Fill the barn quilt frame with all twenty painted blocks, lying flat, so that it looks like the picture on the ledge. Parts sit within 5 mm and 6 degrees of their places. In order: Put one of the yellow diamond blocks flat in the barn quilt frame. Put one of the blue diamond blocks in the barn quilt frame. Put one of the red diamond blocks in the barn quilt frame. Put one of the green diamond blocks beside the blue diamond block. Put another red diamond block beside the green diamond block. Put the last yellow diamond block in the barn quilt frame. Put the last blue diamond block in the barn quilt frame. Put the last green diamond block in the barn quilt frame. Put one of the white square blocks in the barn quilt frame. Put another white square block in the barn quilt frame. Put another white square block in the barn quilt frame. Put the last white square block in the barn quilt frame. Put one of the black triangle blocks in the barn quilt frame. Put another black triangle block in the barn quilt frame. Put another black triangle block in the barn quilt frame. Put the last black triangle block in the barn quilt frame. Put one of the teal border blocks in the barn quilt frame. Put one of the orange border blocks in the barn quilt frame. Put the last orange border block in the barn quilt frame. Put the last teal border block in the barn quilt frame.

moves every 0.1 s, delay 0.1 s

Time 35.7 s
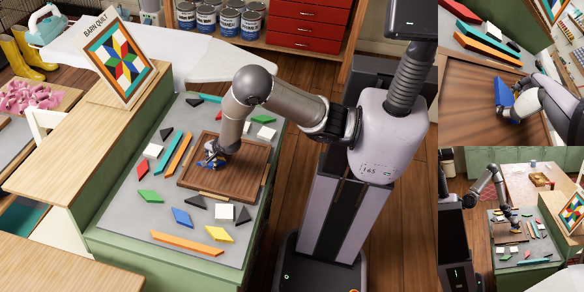C546 R491735465499600500453500588025t514513605i511564606m505537553r491536547e518622422

Rt500497500i500504500
Rt500495500i500506500m500499502r500499502
Rt500497500i501505500m500500505r500498505
Ri501503500m500499506r500498506
Rt499500500m500499506r500499505
Rm500500505r500500504
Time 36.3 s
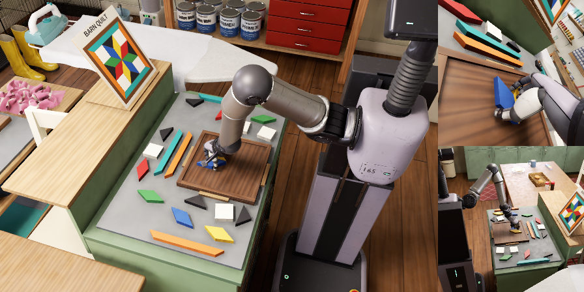C546 R491735465499600500453500588031t513509605i512569606m505536559r491534553e518622422

hold
hold
Rr500500501
hold
R501500499
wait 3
R501493500t500499500i500501500
R499487500
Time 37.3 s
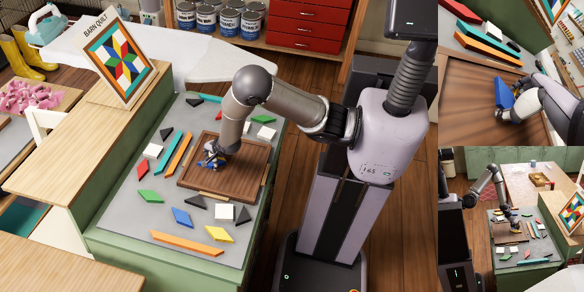C546 R491735465499600500453500588031t513509605i512570606m505537562r491534555e518622422

R493479499500498500500
R484476498500495500500t500499500
R466480497500490500500
R450488496500486500500
R439494496500483500500
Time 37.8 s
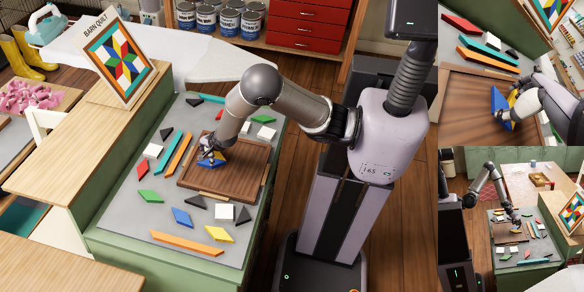C546 R484727464499600500446500584032t512508605i512570606m505537562r491534555e522619417

R435497496500482500500
R435498496500481500500
R435499496500481500500
R435499495500481501500
R436499495500482501500
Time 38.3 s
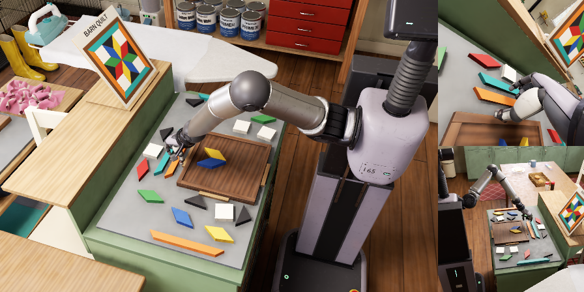C546 R456726463500600500426501567032t512508605i512570606m505537562r491534555e514627422

R443501496500484501500
R453503497500486501500
R467507497500490501500
R479508498500494501500
R489507499500497501500
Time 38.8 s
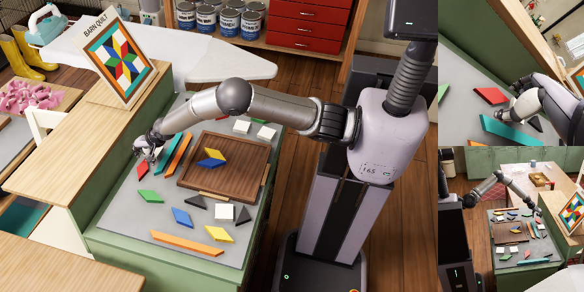C546 R434728461500600500413500550032t512508605i512570606m505537562r491534555e507636428

R495505499
hold
hold
hold
R502504499
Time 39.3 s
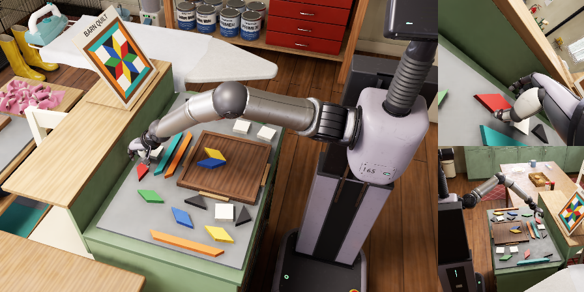C546 R432730461500600500412500548032t512508605i512570606m505537562r491534555e506638429

R502509499500499500500
R502514500
R501516500
R501515500
R501512499
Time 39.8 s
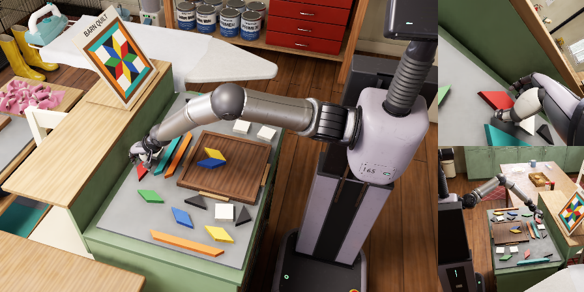C546 R432736461500600500412500547032t512508605i512570606m505537562r491534555e505641430

R501508500
R501505499
hold
hold
hold
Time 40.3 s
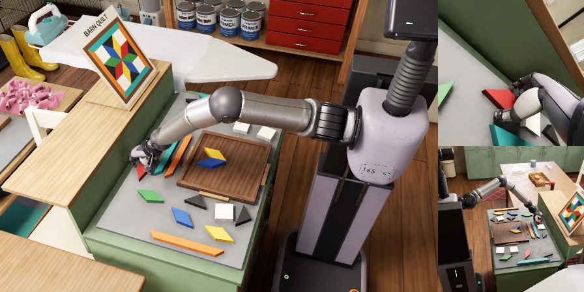C546 R432738460500600500412500547032t512508605i512570606m505537562r491534555e504643430

R501499500t500504500i500497500
Rt500507500i500493500
Rt500505500i500496500
Rt500502500i500498500
Rt500504500i500495500
hold
Rt500505500
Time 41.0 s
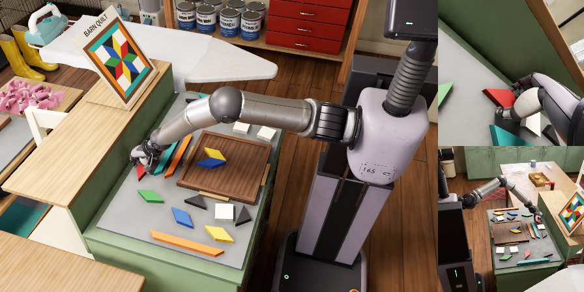C546 R432738461500600500412500547023t513514605i512564606m505537562r491534555e504643431

Ri501494499
Rt501511498i502488498m500500498r500500498
Rt501516496i502483496m500500497
R501498500r500500497
R501493500t501517496i501482495m500500497
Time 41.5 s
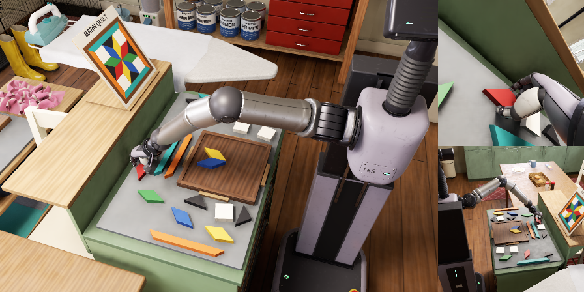C546 R432738461500600500412500547021t513516604i513562606m505537560r491534553e504643431

R502485500r500500498
R503476500500502500500i502483496m500500497r500500498
R506470500500505500500
R513473503500515500500m500500497r500500498
R523481505500525500500
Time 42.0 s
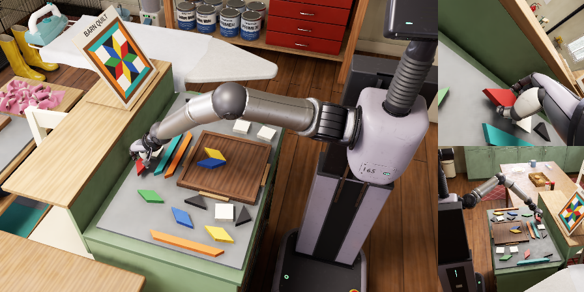C546 R434729461500600500415500553021t513516604i512562605m505537556r491534550e507638426

R529490507500533500500m500500498r500501498
R532496507500537500500
R532498508500538500500
R532499508500538499500m500501499r500501498
R532499509500537499500
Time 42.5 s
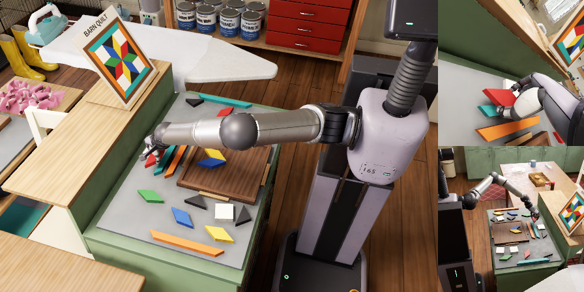C546 R446727464499600499453500588021t513516604i512562605m505537554r491535548e512647405

R533500509500537499500
R533499509501537500500
R533499508501537500500
R532499508500537500500
R532499508500537500500
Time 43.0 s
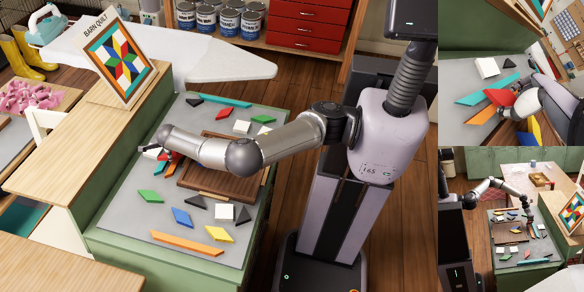C546 R460727468499600500507500600021t513516604i512562605m505538553r491536547e514658398

R532499509500538499500
R532499509500538499500
R532499509500537499500
R532499508500537500500
R533499508500537500500
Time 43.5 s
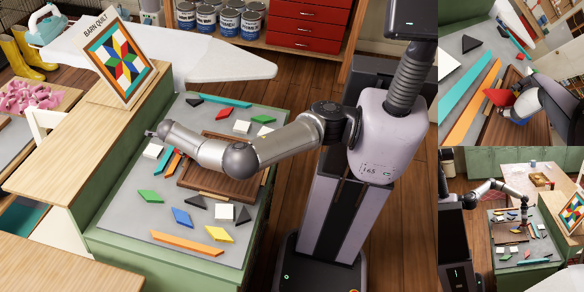C546 R474727472500600500560500580021t513516604i512562605m505538553r491536547e512661401

R533499508500537500500
R533499508500537500500
R532499508500537500500e491504516
R532499508499537499500
R532500509499537500500
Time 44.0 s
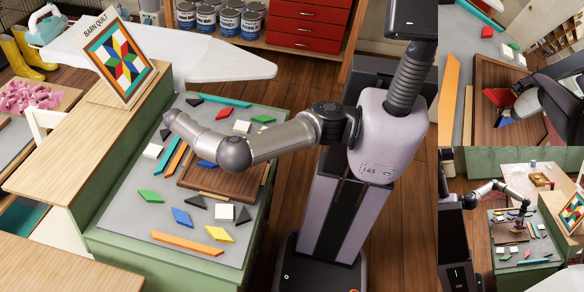C546 R488727476500600500593500536021t513516604i512562605m505538553r491536547e508662407

R532500508499537500500
R532500508500536500500
R529499507500533499500
R525500506500528499500
R519501504500521500500
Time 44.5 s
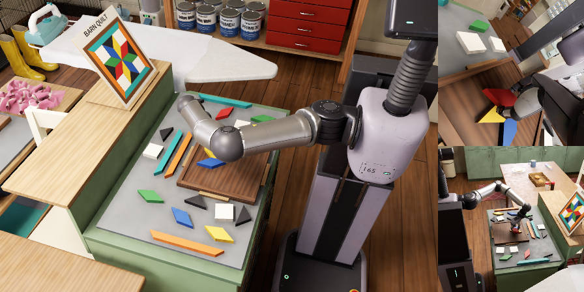C546 R500727479500600500599500485021t513516604i512562605m505538553r491536547e504661415

R514502503500515500500
R509501501500509500500
R506501501500505500500
R503500500500502500500
hold
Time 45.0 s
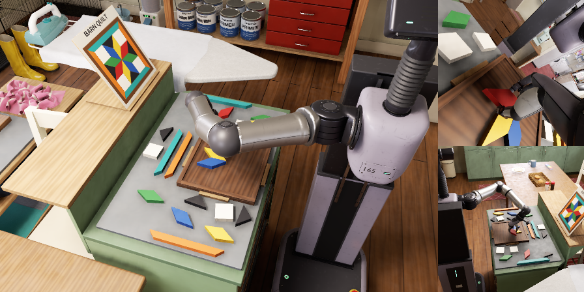C546 R504728480500600500596500471021t513516604i512562605m505538553r491536547e503661418

hold
R501503500
R501507501499499500500t500517496
R501512501
R501514500
R501513500
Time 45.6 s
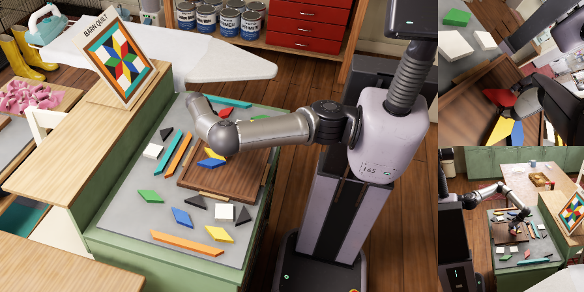C546 R504731481500600499596499471021t512516604i512562605m505538553r491536547e503662420

R501510499
R500506498
R500503496
R500501496
R500500496
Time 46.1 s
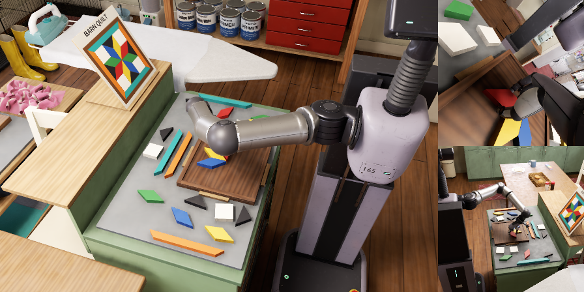C546 R504735480500600499596500471021t512516604i512562605m505538553r491536547e503662420

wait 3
Rt501513498i502487498
Rt500504499i500496499
Rt500499500i500501500
Rt500498500i500502500
Rt500497500i500503500
Rt500496500i500504500
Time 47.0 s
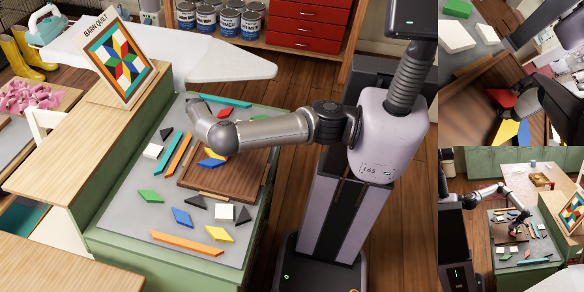C546 R504735479500600499596500472025t512513604i512564605m505538553r491536547e503662420

Rt500495500i500505500m500499504r500499504
Rt501497500m500499506
Rm500499506r500499504
Rm500500505r500499505
hold
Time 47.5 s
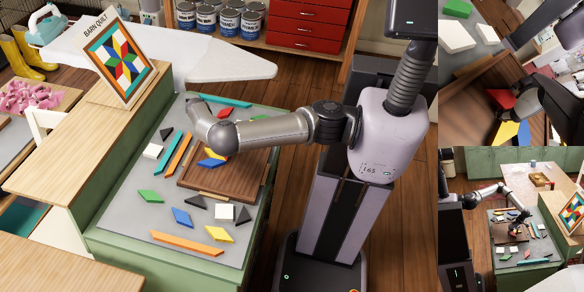C546 R504735479500600499596500471031t512509604i512569605m505537560r491534552e503662420

Rm500500502
Rr500500502
Rm500500501
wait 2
R501493499t500499500i500501500
R502486500500501500500
R506479506500504500500
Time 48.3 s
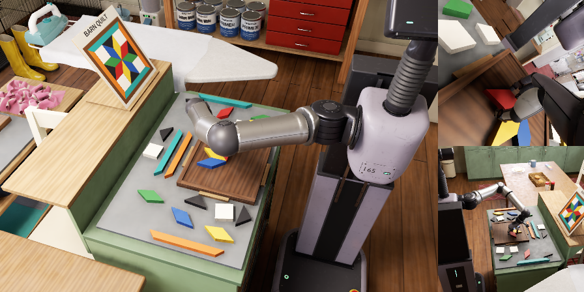C546 R504734479500600499596500471031t512509604i512570605m505537562r491534556e503662419

R513476514500509500500
R524481528500516500500
R534489540500523500500
R541495548500528500500
R543498550500530500500
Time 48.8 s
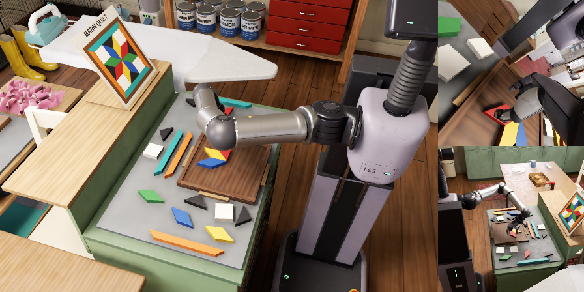C546 R512727490500600499588500452032t512509604i512570605m505537562r491534556e501662432

R543499550501530500500
R543500550501530500500
R544499550501529500500
R543499549501529500500
R538501543500526500500
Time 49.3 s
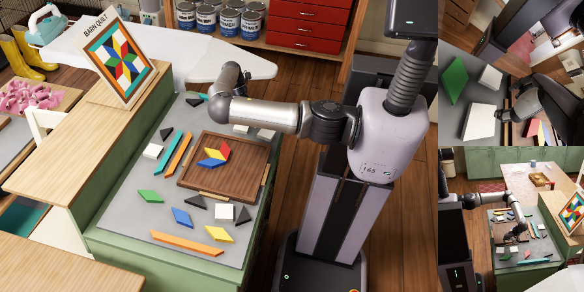C546 R530727512500600499558500419032t512509604i512570605m505537562r491534556e505666462

R532503536500522500500
R523506525500515500500
R515508516501510500500
R508508507
R504506503501503500500
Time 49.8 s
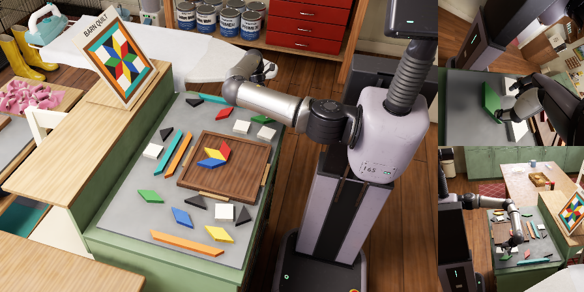C546 R541729525500600499534499406032t512509604i512570605m505537562r491534556e513668478

hold
hold
hold
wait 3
R500499498
hold
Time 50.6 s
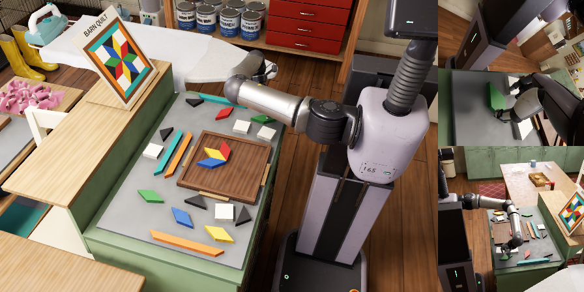C546 R542730526500600500533500405032t512509604i512570605m505537562r491534556e513668479

hold
hold
R501504498
R500509498500499500500
R500514498
R500516499
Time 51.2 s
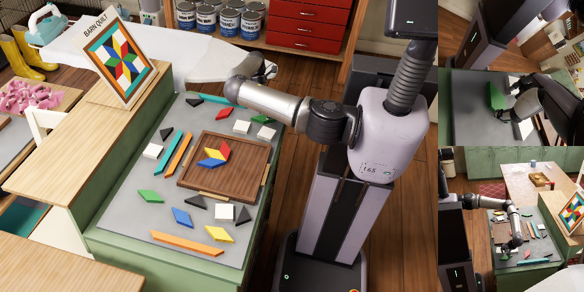C546 R541732526500600500533500406032t512509604i512570605m505537562r491534556e513669479

R501515499
R501512499
R501508498
R501505499
hold
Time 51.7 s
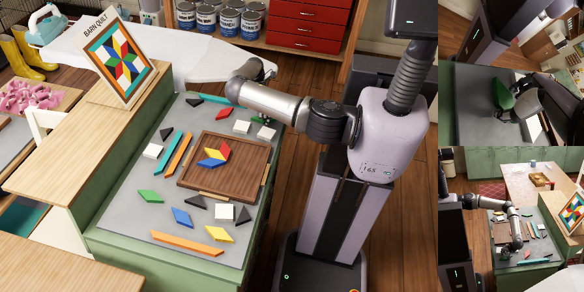C546 R541738526500600500533500406032t512509604i512570605m505537562r491534556e514670480

hold
hold
Rt500505500i500496500
Ri500490500
Rt500505500i500496500
Rt500504500i501494500
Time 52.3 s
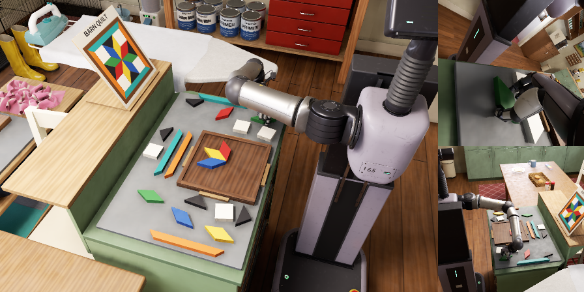C546 R541738526500600500533500406025t512512604i512564606m505537562r491534556e514670480

Rt500504500
Rt500504500
Rt500505500i500494499r500500499
Rt501511498i501488497m500500498r500500497
R500498499t501516497i502483496m500500497
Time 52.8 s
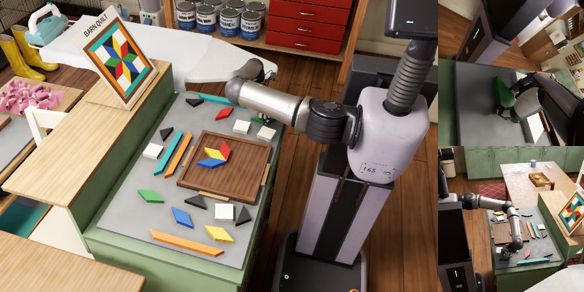C546 R541738526500600500533500406022t512514605i513562606m505537562r491534555e514670480

R500493499
R500485498t501517496i502484496m500500497r500500498
R500475497r500500498
R497470493500498500500m500500497r500500498
R487474477500492500500
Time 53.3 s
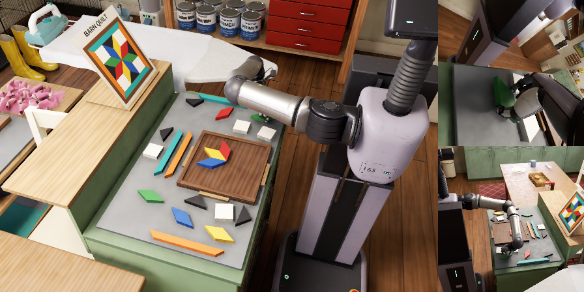C546 R541733525500600500534500406021t513515604i513561605m505537558r491534551e513668478

R476482460500485500500m500500497r500500498
R467490447500480500500
R464495441500479500500
R464498441500478500500m500501498r500501498
R464499441500478500500
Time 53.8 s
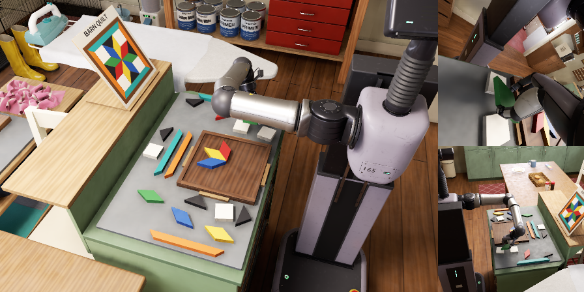C546 R529727507500600500555500416021t513515604i513561605m505537554r491534549e502665452

R464499441499478500500e496489430
R463499441499479500500e501488433
R463499441499479500500t502516497r500501499
R464499442500478500500
R464500442500478500500
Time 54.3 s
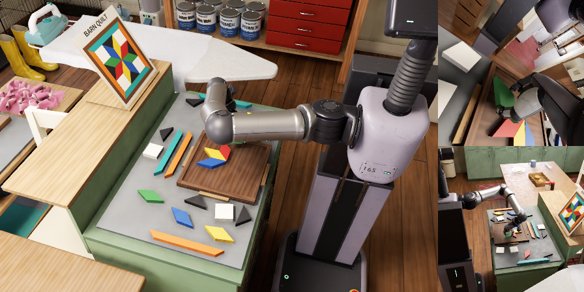C546 R513727482500600500579500439021t513515604i513561605m505538553r491535547e503661422

R464499443500479500500
R468499448500481500500
R473500456499484500500
R480501467499488500500
R486501477499491500500
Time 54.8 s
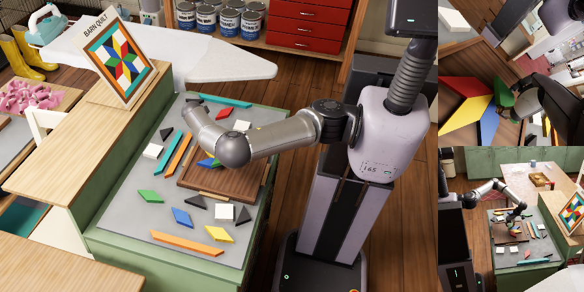C546 R499727459500600500593500464022t513515604i513561605m505538553r491536547e510658404

R492501486
R496501492500497501500
R498501496
hold
hold
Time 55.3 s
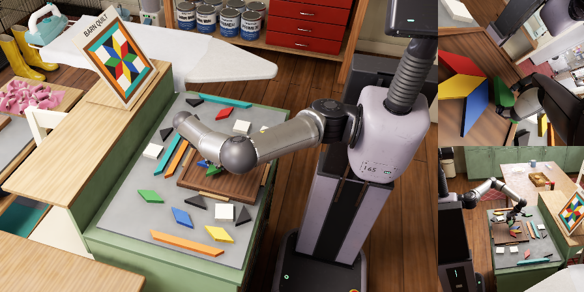C546 R496728454500600500596500471022t513515604i513561605m505538553r491536547e511658402

hold
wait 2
R502499501
hold
R502499501
hold
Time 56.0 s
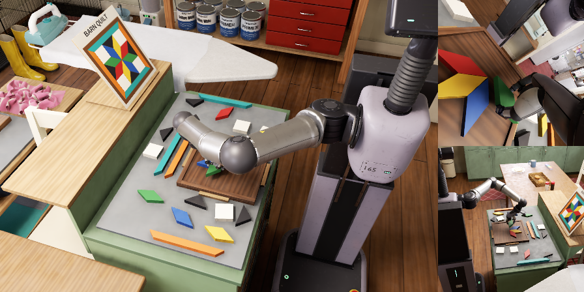C546 R496728455500600500596500471022t513515604i513561605m505538553r491536547e511658402

hold
R501503500500499500500
R501507500499499500500
R501512500
R501514500499499500500
R501514500
